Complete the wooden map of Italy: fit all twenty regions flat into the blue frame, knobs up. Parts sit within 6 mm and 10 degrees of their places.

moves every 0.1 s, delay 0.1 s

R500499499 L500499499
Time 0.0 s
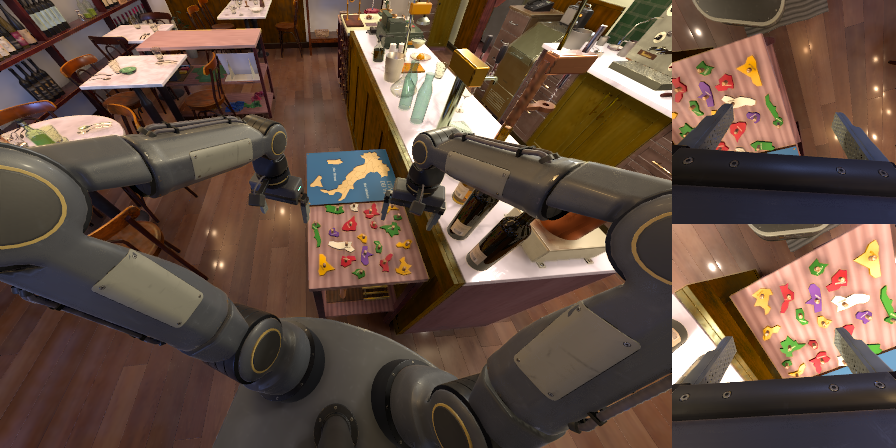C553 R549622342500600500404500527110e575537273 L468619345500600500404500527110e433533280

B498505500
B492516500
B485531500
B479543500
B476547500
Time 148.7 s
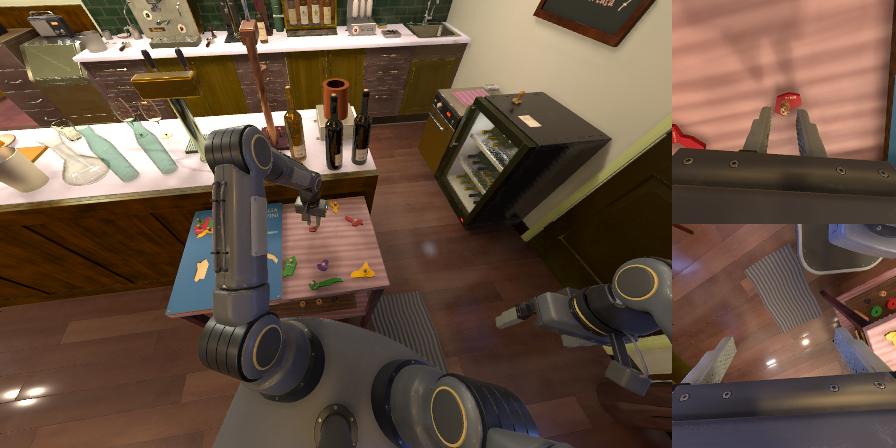C553 R600622274500600500404500528110e577540203 L479682384500600500402500519027e458564337

L500510500
L500509499
L499507499
hold
hold
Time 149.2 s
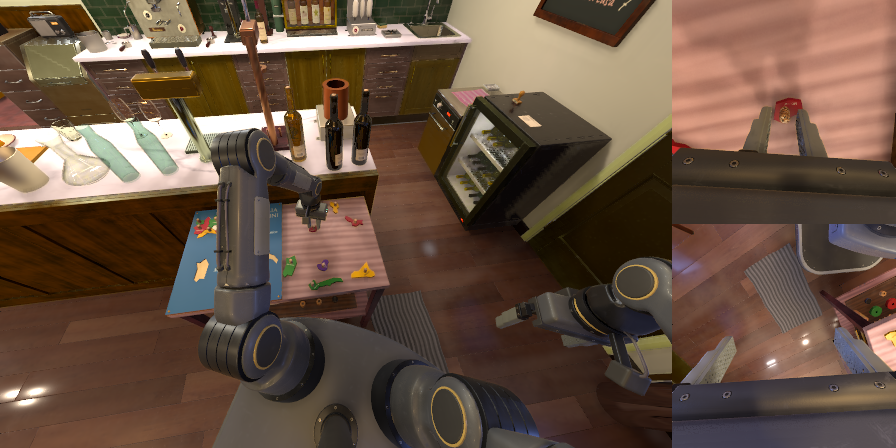C553 R600622274500600500404500528110e577540203 L479687383500600500402500519027e459567339

hold
L500499499500500500480
hold
hold
hold
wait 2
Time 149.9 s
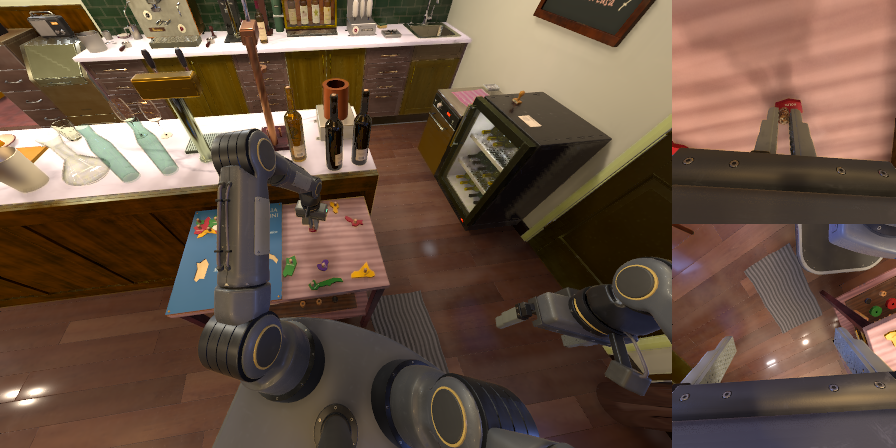C553 R600622274500600500404500528110e577540203 L479687383500600500402500519011e459567339

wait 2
L500493500
L499486500
L497478498
L491474495500499500500
L478476490501498500500
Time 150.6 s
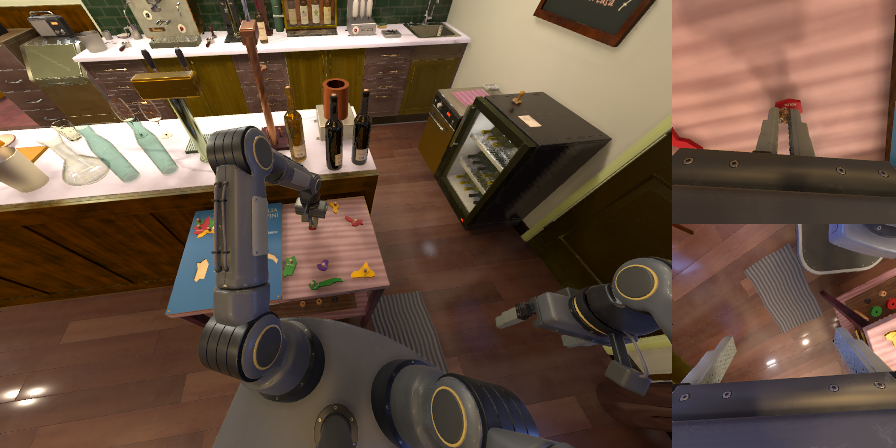C553 R600622274500600500404500528110e577540203 L479682383500600500402500519010e458564337

L463484484500497500500
L448492478500495500500
L439497474500494500500
L435499472500494500500
L432500471499494500500
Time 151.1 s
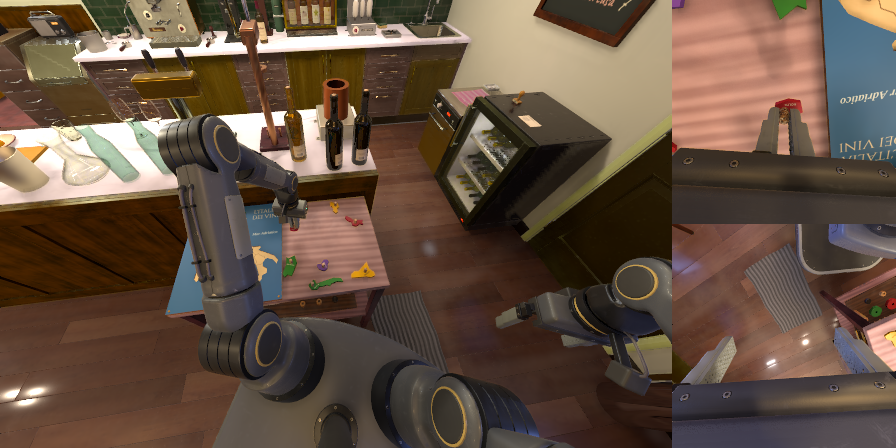C553 R600622274500600500404500528110e577540203 L459675375500600501401500512010e446555328

L434500472499494500500
L435500473500494500500
L444500476500494501500
L453502480500495501500
L472509487
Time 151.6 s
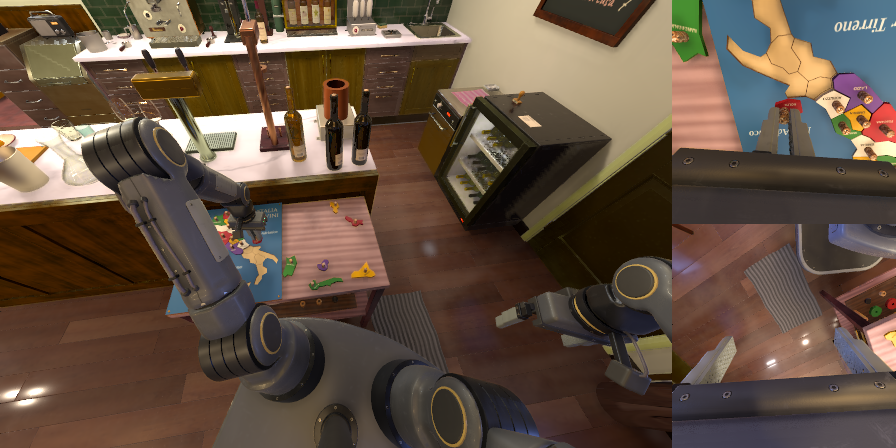C553 R600622274500600500404500528110e577540203 L426675361500600500400500501010e429552318

L485514493500499500500
L495515497
L499512499
L500506499
L500502499
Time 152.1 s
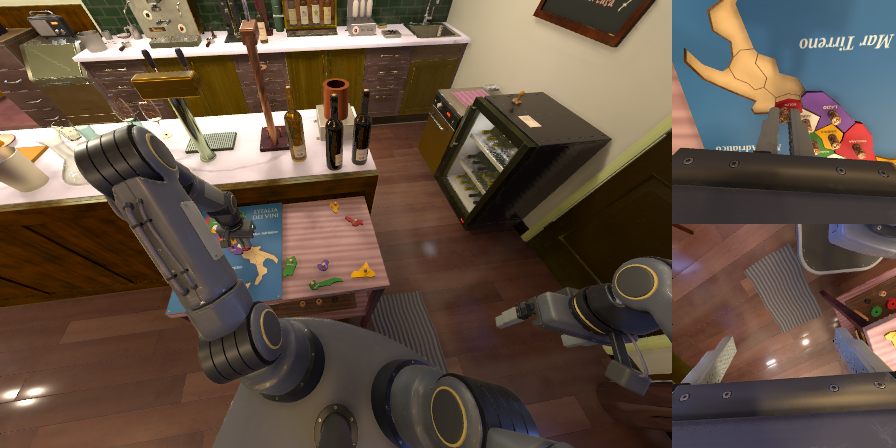C553 R600622274500600500404500528110e577540203 L418681358500600500400500499010e425555319

hold
hold
L501500500
L501501500
L500503500
L499504500
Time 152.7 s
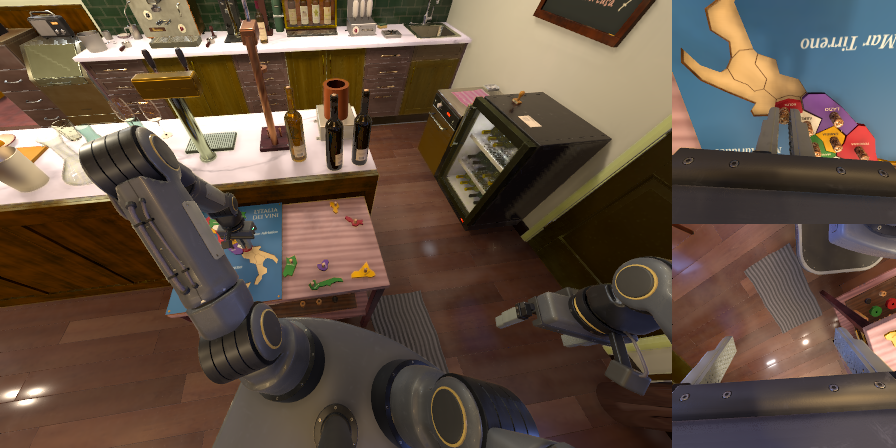C553 R600622274500600500404500528110e577540203 L418683358500600500400500499010e425556320

L499504499
L500504499
L500503499
L500503501
hold
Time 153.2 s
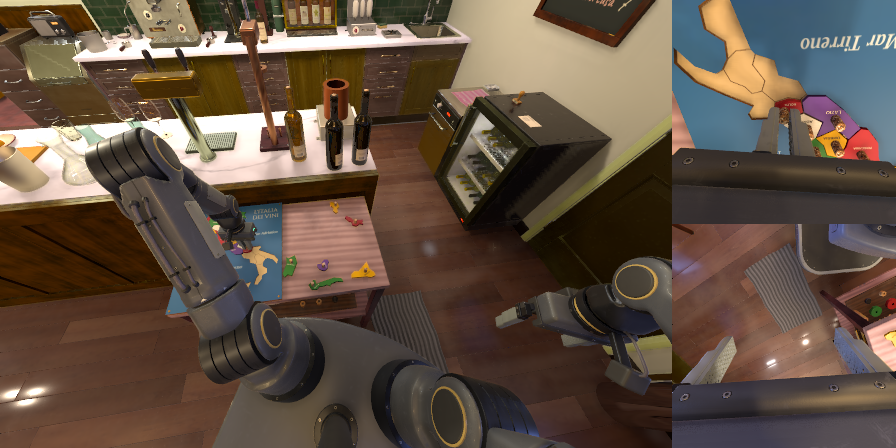C553 R600622274500600500404500528110e577540203 L418685358500600500400500499010e425557321

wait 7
L500499499500500500510
L500499499501500500509
hold
L500499499500500500500
hold
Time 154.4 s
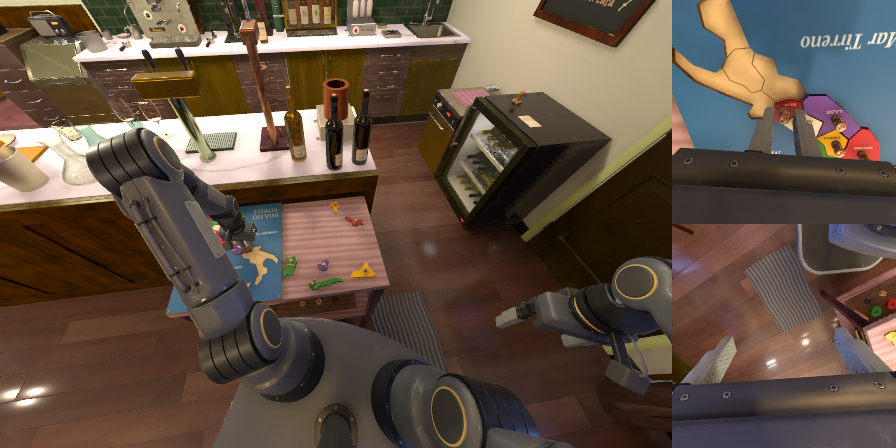C553 R600622274500600500404500528110e577540203 L418685358500600500400500499020e425557321

L500495500
L500489499
L503482498
L508480494500500500508
L521485488500501500500
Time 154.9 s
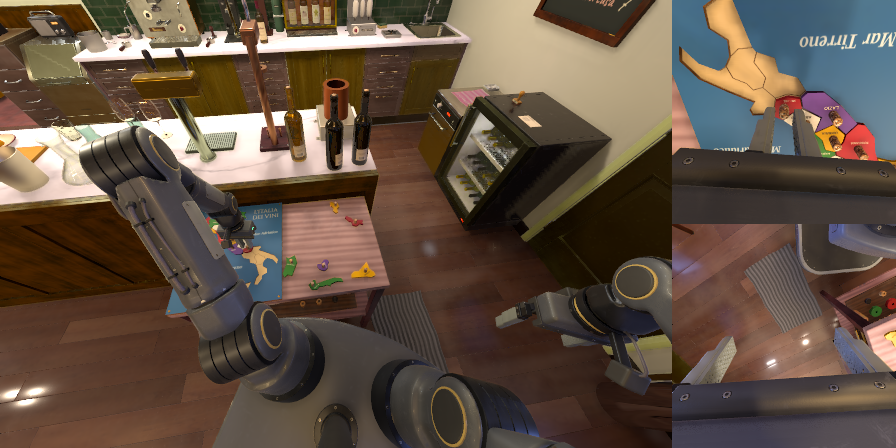C553 R600622274500600500404500528110e577540203 L419681358500600500400500499019e425555319

L534491480
L549496473500502500500
L557498468500502500500
L561499465500502500500
L563499464500502500500
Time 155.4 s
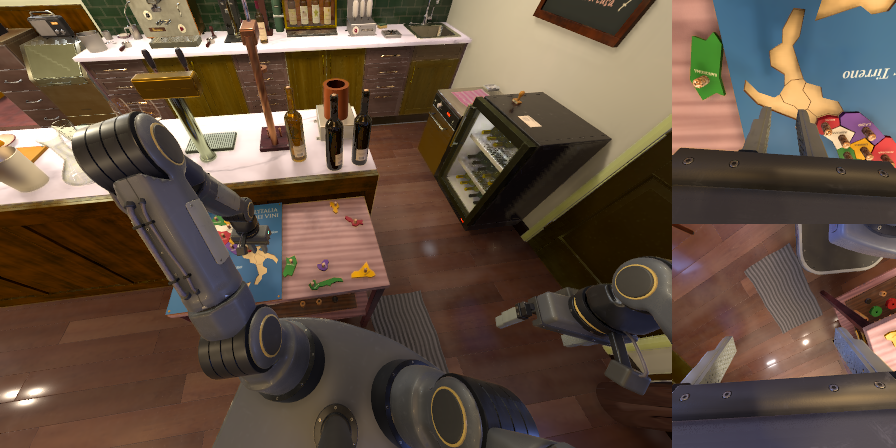C553 R600622274500600500404500528110e577540203 L437677348500600500400500501027e435547315

L562500465500502500500
L561500466500502499500
L560500466500502499500
L555501468500502500500
L542505476500502500500
